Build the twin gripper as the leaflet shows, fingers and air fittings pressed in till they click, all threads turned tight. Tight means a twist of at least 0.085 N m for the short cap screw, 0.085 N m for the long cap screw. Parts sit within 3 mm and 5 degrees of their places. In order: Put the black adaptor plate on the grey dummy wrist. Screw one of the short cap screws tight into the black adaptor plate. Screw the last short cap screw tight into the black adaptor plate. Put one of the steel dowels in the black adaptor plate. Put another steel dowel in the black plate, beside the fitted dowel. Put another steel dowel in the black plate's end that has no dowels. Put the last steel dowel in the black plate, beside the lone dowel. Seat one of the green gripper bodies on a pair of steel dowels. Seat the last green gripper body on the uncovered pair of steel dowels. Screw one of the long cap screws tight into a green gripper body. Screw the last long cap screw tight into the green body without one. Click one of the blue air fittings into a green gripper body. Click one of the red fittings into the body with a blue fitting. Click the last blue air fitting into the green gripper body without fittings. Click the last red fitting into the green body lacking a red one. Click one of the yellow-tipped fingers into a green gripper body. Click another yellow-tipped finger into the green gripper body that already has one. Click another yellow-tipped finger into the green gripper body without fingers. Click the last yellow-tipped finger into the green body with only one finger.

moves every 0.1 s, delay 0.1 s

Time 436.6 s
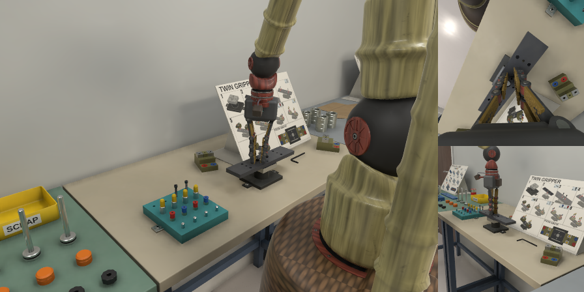C522 R533601483500600500401500487015e551452418

R503498500501440499500
R503498500500441500500
R503498501500441500500
R502499502500441500500
R501499502501441499500
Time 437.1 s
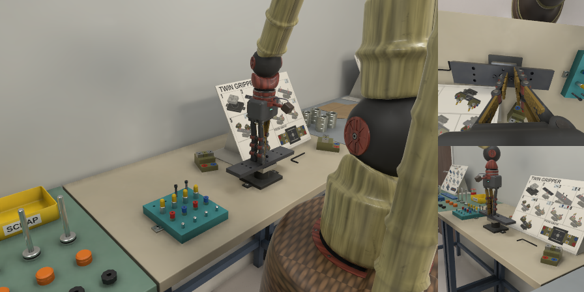C522 R535601484500600500466500406015e552452419

R501498502501440499500
R500498501500440499500
R499498501500441500500
R498498502500441500500
R499498502500444500484
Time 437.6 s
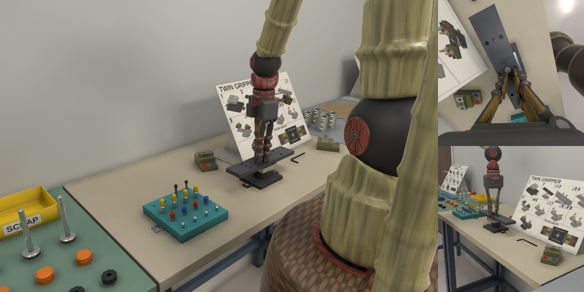C522 R534601486500600500559500419015e551452420

R499499500500460500500
R499499499501479500500
R500498498501492500500
hold
hold
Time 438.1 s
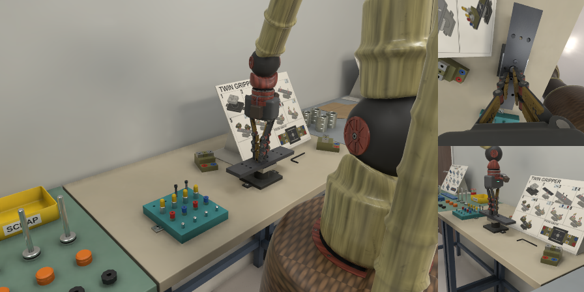C522 R534601486500600500586500449009e551452420

hold
hold
R501498498500519500500
R502498497500539500500
R502498496500552500500
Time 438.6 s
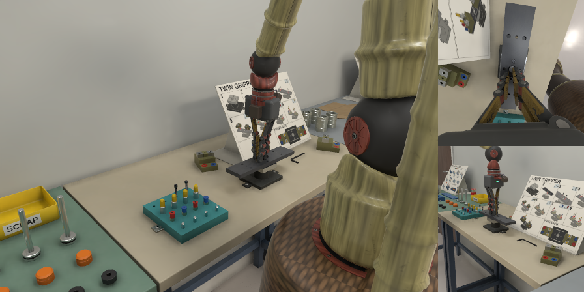C522 R534601486500600501561500421008e551452420

R502498496500557501500
R502498496500559501500
R501498496500559501500
R500498496499559500500
R500498496499559501500
